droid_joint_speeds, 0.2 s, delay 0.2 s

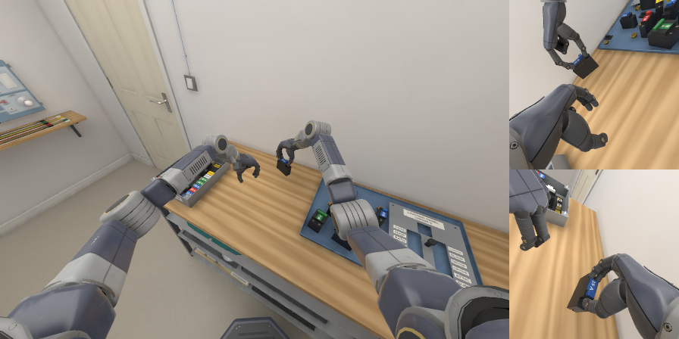R joints 12 64 -22 44 36 -72 -27, 714 -177 164, 0 1 -100, 87 50 0, 39, tips 15 21 125, 24 75 126, 6 75 126, -10 43 56, -22 42 50. L joints 10 70 -64 48 77 -62 -33, 642 -5 137, 0 0 -100, -48 88 0, 53, tips 15 -13 124, 24 -80 125, 7 -81 126, -10 -41 66, -21 -39 59. Torso joints 656. Base. Head -3 43. Camera 121 -7 672, 73 -4 -68, -5 -100 0

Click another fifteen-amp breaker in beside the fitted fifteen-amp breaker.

[0.00, 0.00, 0.00, -0.01, 0.00, 0.00, -0.01, 0.75, 0.010, 0.079, -0.035, -0.007, -0.045, -0.010, -0.004, -0.040, -0.015, 0.001, -0.001, 0.006, -0.002, 0.000, 0.005, -0.01, 0.00, 0.00, -0.01, 0.00, 0.00, 0.00, 0.45, 0.000, 0.000, 0.000, 0.000, 0.000, 0.000, 0.000, 0.000, 0.000, 0.000, 0.000, 0.000, 0.000, 0.000, 0.000, 0.000, 0.079, 0.203, 0.58, 0.00, 0.00]
